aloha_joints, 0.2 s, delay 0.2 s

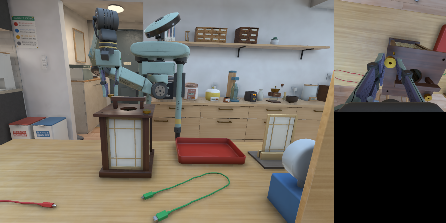R joints 59 110 -67 88 111 -113 -158, 704 -99 1073, 0 0 -100, -26 97 0, 24. Torso joints 612. Base. Camera 1322 182 1159, -97 -10 -24, -11 99 3
[1.038, 1.923, -1.163, 1.535, 1.943, -1.965, -2.755, 0.20, 0.612, 0.000, 0.000, 0.000]

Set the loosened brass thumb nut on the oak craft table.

[1.004, 1.953, -1.323, 1.365, 1.912, -1.871, -2.228, 0.12, 0.611, 0.000, 0.000, 0.000]
